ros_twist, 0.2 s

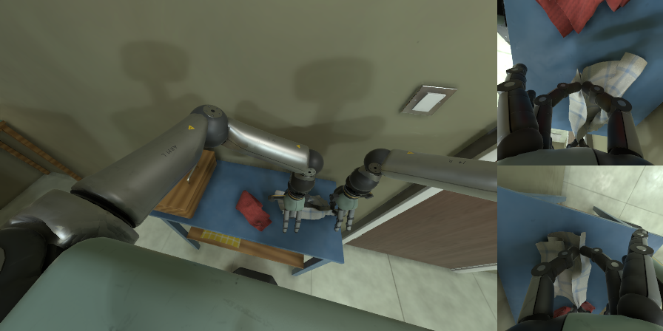R 493 -268 61, 0 0 -100, -94 -34 0, 0, tips 0 -10 145, 23 85 143, 0 7 146, -23 78 145. L 445 -80 61, 0 0 -100, 98 20 0, 0, tips 0 11 143, 23 -84 142, 0 -5 142, -23 -82 144. Base. Camera 129 15 728, 60 14 -79, 23 -97 0

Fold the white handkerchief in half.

right_twist: {linear: {x: 0.000, y: 0.000, z: 0.000}, angular: {x: 0.00, y: 0.00, z: 0.00}}
right_gripper: {position: 0.000}
right_thumb: {thumb_x: 0.000, thumb_y: 0.000, thumb_z: 0.000}
right_index: {index_x: 0.000, index_y: 0.000, index_z: 0.000}
right_middle: {middle_x: 0.000, middle_y: 0.000, middle_z: 0.000}
right_ring: {ring_x: 0.000, ring_y: 0.000, ring_z: 0.000}
left_twist: {linear: {x: 0.000, y: 0.000, z: 0.000}, angular: {x: 0.00, y: 0.00, z: 0.00}}
left_gripper: {position: 0.000}
left_thumb: {thumb_x: 0.000, thumb_y: 0.000, thumb_z: 0.000}
left_index: {index_x: 0.000, index_y: 0.007, index_z: 0.000}
left_middle: {middle_x: 0.000, middle_y: 0.000, middle_z: 0.000}
left_ring: {ring_x: 0.000, ring_y: 0.000, ring_z: 0.000}
cmd_vel: {linear: {x: 0.000, y: 0.000}, angular: {z: 0.00}}
